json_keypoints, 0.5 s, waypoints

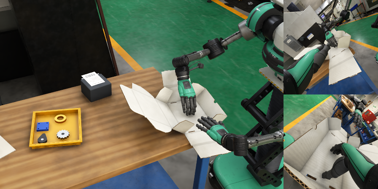R 509 -57 867, 1 0 -100, 4 100 0, 81, tips 15 0 125, 21 98 125, 4 94 125, -12 99 122, -28 99 105. L 544 250 913, 1 -41 -91, -3 91 -41, 30, tips 56 -104 74, 27 -144 97, 4 -154 102, -18 -145 97, -40 -121 88. Base. Camera 1253 1246 1973, -29 -76 -57, -94 34 2
{"right": {"points": [507.6, -57.6, 986.7, 507.1, -107.7, 866.5, 511.1, -6.5, 866.9], "thumb": [15.2, -0.4, 125.0], "index": [21.2, 97.6, 125.4], "middle": [4.0, 94.2, 124.8], "ring": [-12.1, 99.3, 121.6], "little": [-28.1, 98.9, 104.9]}, "left": {"points": [542.4, 298.9, 1022.4, 543.3, 272.3, 902.7, 544.8, 226.7, 923.4], "thumb": [55.7, -103.6, 74.4], "index": [27.1, -143.7, 97.0], "middle": [4.3, -153.5, 102.1], "ring": [-17.6, -145.0, 97.5], "little": [-39.7, -120.9, 87.8]}, "base": [0.0, 0.0, 0.000]}

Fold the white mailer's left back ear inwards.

{"right": {"points": [508.4, -60.5, 974.2, 506.2, -113.4, 854.0, 510.3, -6.5, 854.4], "thumb": [15.4, -3.2, 125.0], "index": [21.3, 96.9, 125.3], "middle": [4.1, 98.3, 125.6], "ring": [-12.1, 99.1, 121.6], "little": [-28.0, 99.4, 105.8]}, "left": {"points": [557.8, 280.0, 1029.2, 544.3, 251.2, 910.9, 550.1, 206.3, 931.6], "middle": [4.3, -152.9, 102.7], "ring": [-17.7, -145.1, 97.4], "little": [-39.7, -120.0, 87.8]}, "base": [0.0, 0.1, 0.000]}
